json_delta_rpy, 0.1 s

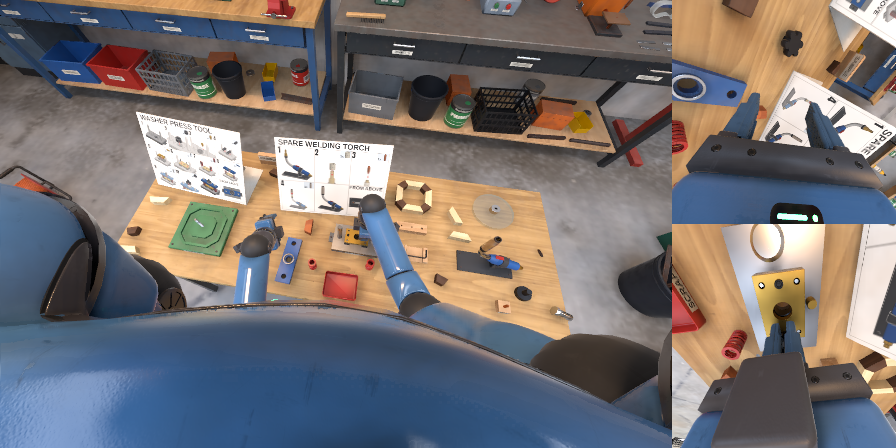R 468 -34 65, 0 0 -100, 100 7 0, 9. L 421 282 137, 63 12 -77, 71 31 63, 65. Base. Camera 91 10 923, 43 7 -90, 17 -99 0

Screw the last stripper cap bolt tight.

{"right": {"position": {"x": 1.9, "y": -0.7, "z": 0.0}, "rotation": {"roll": 0.0, "pitch": -0.1, "yaw": -12.9}, "grip": 0.00}}
